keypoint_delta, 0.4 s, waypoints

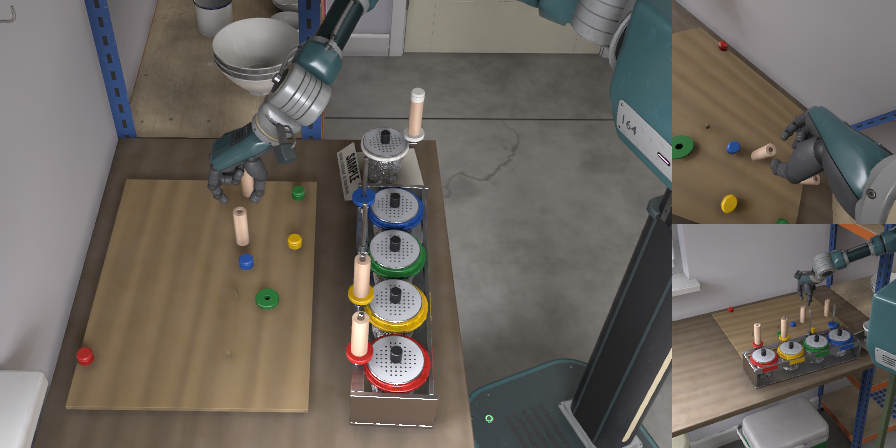R -149 936 938, 0 100 0, -100 0 -1, 20, tips 15 22 124, 16 72 125, 6 43 74, -10 40 66, -21 39 60. Base. Camera 1047, 1 73 68, 100 -1 0

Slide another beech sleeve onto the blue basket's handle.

R500526495502500499493500500t500500500i500499500m500500500r500500500l501501499 B500500500
